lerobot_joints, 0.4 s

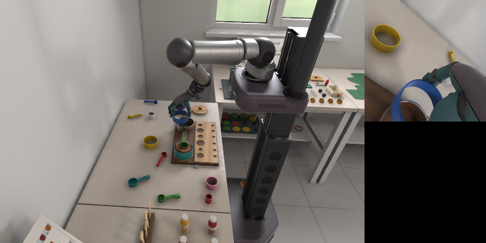R joints -21 84 -43 128 -26 -71 48, 388 -104 109, 0 0 -100, 100 0 0, 83, tips 15 -1 125, 24 98 127, 6 96 126, -10 43 56, -22 42 51. Torso joints 889. Base. Camera 348 966 845, 2 -81 -59, -100 -4 2
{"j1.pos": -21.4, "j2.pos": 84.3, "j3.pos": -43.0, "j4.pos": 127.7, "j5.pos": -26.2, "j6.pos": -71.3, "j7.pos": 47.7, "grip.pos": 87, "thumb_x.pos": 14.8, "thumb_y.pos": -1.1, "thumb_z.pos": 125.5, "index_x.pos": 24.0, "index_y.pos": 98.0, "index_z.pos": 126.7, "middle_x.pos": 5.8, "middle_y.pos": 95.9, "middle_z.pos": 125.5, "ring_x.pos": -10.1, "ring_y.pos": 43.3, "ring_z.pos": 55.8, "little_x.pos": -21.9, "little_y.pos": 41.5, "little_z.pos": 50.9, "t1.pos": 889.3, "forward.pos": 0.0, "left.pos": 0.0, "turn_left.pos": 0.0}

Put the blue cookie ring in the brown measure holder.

{"j1.pos": -17.6, "j2.pos": 89.6, "j3.pos": -41.0, "j4.pos": 127.8, "j5.pos": -23.7, "j6.pos": -76.8, "j7.pos": 44.1, "grip.pos": 71, "thumb_x.pos": 15.0, "thumb_y.pos": 8.0, "thumb_z.pos": 126.7, "index_x.pos": 23.8, "index_y.pos": 95.9, "index_z.pos": 127.4, "middle_x.pos": 5.9, "middle_y.pos": 87.8, "middle_z.pos": 125.4, "ring_x.pos": -10.3, "ring_y.pos": 43.6, "ring_z.pos": 55.6, "little_x.pos": -21.2, "little_y.pos": 40.6, "little_z.pos": 51.5, "t1.pos": 889.1, "forward.pos": -0.1, "left.pos": 0.1, "turn_left.pos": 0.0}
